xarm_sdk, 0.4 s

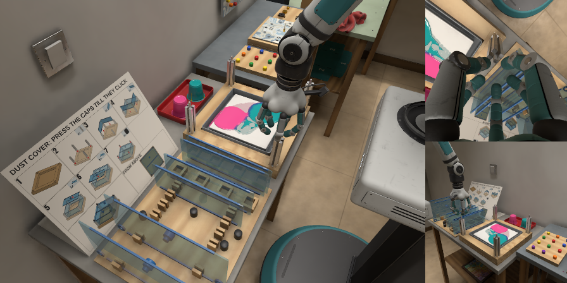R 375 20 184, 2 2 -100, 27 96 2, 36, tips 0 -27 147, 25 -8 146, 15 21 146, -15 21 146, -25 -8 147. Base. Camera 239 626 777, 33 -59 -73, -87 -49 0
arm.set_servo_cartesian([374.6, 20.4, 183.7, 178.7, 0.6, 164.2])
arm.set_gripper_position(192)
arm.move_thumb(0.0, -26.6, 146.7)
arm.move_index(24.7, -8.4, 146.3)
arm.move_middle(14.7, 21.0, 146.3)
arm.move_ring(-14.5, 20.7, 146.3)
arm.move_little(-25.0, -8.0, 146.6)
base.move(0.0, 0.0, 0.0)

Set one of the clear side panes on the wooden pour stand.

arm.set_servo_cartesian([386.0, 28.8, 201.4, 175.9, -1.9, 147.0])
arm.set_gripper_position(193)
arm.move_thumb(0.0, -26.7, 147.0)
arm.move_index(24.4, -8.4, 146.2)
arm.move_middle(14.8, 21.0, 146.4)
arm.move_ring(-15.1, 21.4, 146.3)
arm.move_little(-25.5, -8.1, 146.7)
base.move(0.0, 0.2, 0.0)
